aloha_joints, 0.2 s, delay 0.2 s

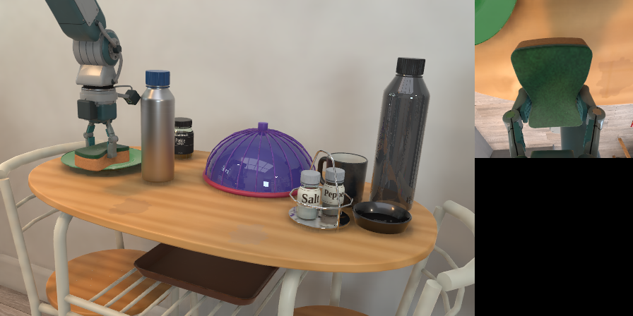R joints -21 34 104 -1 42 12, 487 182 82, 0 -1 -100, 17 -99 1, 44. Base. Camera -49 -567 330, 77 58 -27, 61 -79 5
[-0.372, 0.599, 1.821, -0.009, 0.725, 0.206, 0.63, 0.000, 0.000, 0.000]

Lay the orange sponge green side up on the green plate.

[-0.483, 0.750, 1.532, -0.001, 0.861, 0.311, 0.59, 0.000, 0.000, 0.000]
